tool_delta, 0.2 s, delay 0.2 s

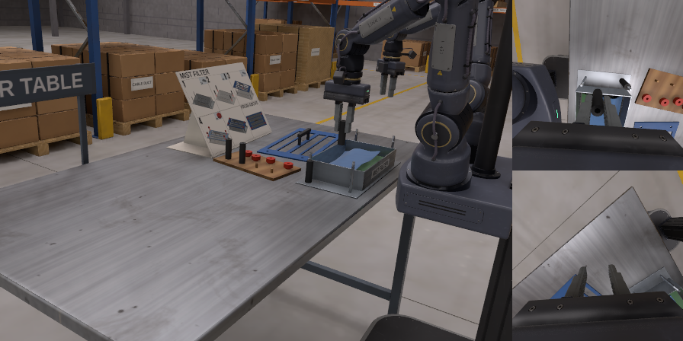R 513 299 1828, 0 100 0, 39 0 -92, 38. L 249 306 1266, 0 100 0, -85 0 53, 19. Base. Camera 491, 2 33 94, 100 -5 0

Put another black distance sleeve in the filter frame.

L500465499500500500490 B500500500
